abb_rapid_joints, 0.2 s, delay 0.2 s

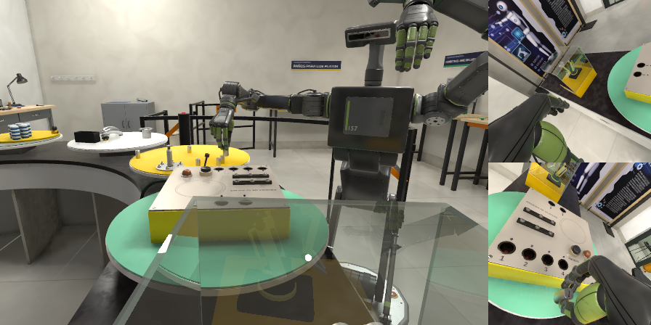R joints 89 99 -77 115 91 -65 7, 389 -447 241, -1 -1 -100, 99 17 -1, 14, tips 15 31 124, 24 60 126, 6 61 125, -11 43 56, -22 42 51. L joints 131 28 -85 86 93 -97 58, 477 95 503, 0 0 -100, -100 0 0, 96, tips 15 12 123, 21 -106 124, 4 -106 125, -13 -107 122, -28 -104 102. Torso joints 378. Base. Camera 1272 104 464, -85 -46 -27, -47 88 0
T_ROB_R: MoveAbsJ [88.7,99.4,-76.6,114.7,90.8,-64.7,6.7], vmax, fine, tool0;
T_ROB_R: g_MoveTo 14.4;
T_ROB_R: Set_thumb [15.4,31.3,123.8];
T_ROB_R: Set_index [24.0,60.2,125.6];
T_ROB_R: Set_middle [6.3,61.4,125.0];
T_ROB_R: Set_ring [-10.5,42.6,55.9];
T_ROB_R: Set_little [-21.9,41.9,50.8];
T_ROB_L: MoveAbsJ [130.6,27.7,-84.7,85.8,92.8,-97.3,58.4], vmax, fine, tool0;
T_ROB_L: g_MoveTo 96.0;
T_ROB_L: Set_thumb [15.1,12.0,123.1];
T_ROB_L: Set_index [21.1,-105.6,124.2];
T_ROB_L: Set_middle [4.0,-106.2,125.3];
T_ROB_L: Set_ring [-12.5,-106.9,121.5];
T_ROB_L: Set_little [-28.1,-104.4,102.2];
Set_torso [378.3];
Set_base [0.0,0.0,0.0];

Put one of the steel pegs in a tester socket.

T_ROB_R: MoveAbsJ [87.7,90.4,-73.1,123.5,89.0,-66.6,15.0], vmax, fine, tool0;
T_ROB_R: g_MoveTo 0.0;
T_ROB_R: Set_thumb [16.3,43.2,120.1];
T_ROB_R: Set_index [22.6,53.9,123.3];
T_ROB_R: Set_middle [6.1,55.6,122.7];
T_ROB_R: Set_ring [-10.1,42.2,56.3];
T_ROB_R: Set_little [-21.1,41.1,51.4];
Set_base [-0.1,-0.1,0.0];
